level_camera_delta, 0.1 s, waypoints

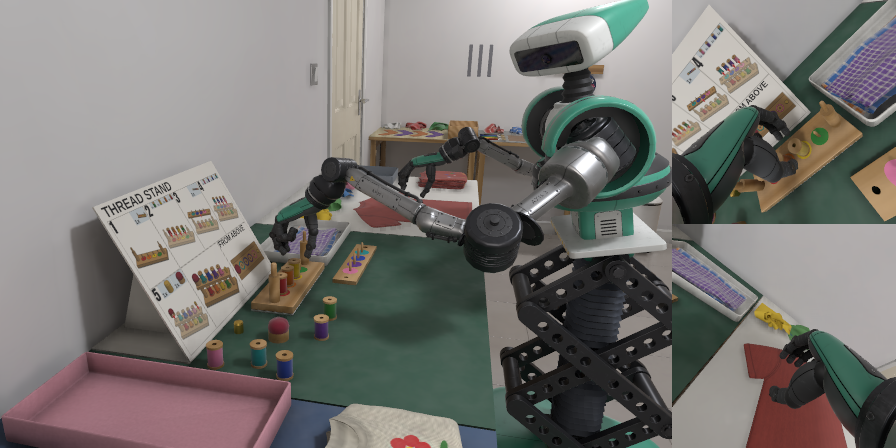R 241 383 1586, -26 96 7, -93 -27 26, 47, tips 14 16 124, 21 78 125, 4 78 125, -13 78 122, -28 80 110. L -84 407 1107, -2 100 0, 92 2 -39, 40, tips 15 -20 125, 23 -74 125, 6 -75 125, -10 -40 66, -21 -39 60. Base. Camera 496, 0 30 95, 100 -1 0

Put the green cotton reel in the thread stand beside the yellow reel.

R500499499500500500500t500500500i500500500r500501500l500500500 L532494464501499501504t500502500i500499500m500499500r500500499l500500500 B500499500
